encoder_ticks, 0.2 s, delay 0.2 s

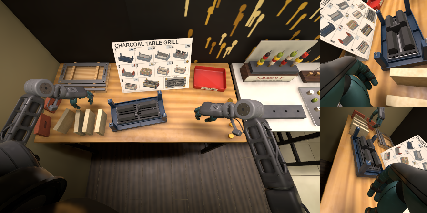R joints 47 20 -57 79 79 -72 -59, 515 3 163, 2 2 -100, -17 99 1, 20, tips 15 29 124, 24 65 125, 6 64 125, -10 40 66. L joints -42 26 46 114 64 -74 -43, 242 541 128, -17 4 -98, -94 28 17, 46, tips 15 -16 125, 24 -77 125, 7 -77 125, -10 -40 66. Torso joints 724. Base. Head 35 66. Camera 208 34 825, 33 23 -91, 58 -81 0
2578,2274,1398,2943,2942,1233,1379,20,15,29,124,24,65,125,6,64,125,-10,40,66,1571,2347,2577,3349,2774,1204,1561,46,15,-16,125,24,-77,125,7,-77,125,-10,-40,66,724,0,0,2048,2451,2800

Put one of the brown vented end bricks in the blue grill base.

2578,2274,1398,2943,2942,1233,1379,20,16,29,125,24,65,125,5,64,125,-10,40,66,1599,2256,2651,3345,2656,1253,1769,46,15,-16,125,23,-77,125,7,-77,125,-10,-40,66,724,0,0,2048,2451,2800
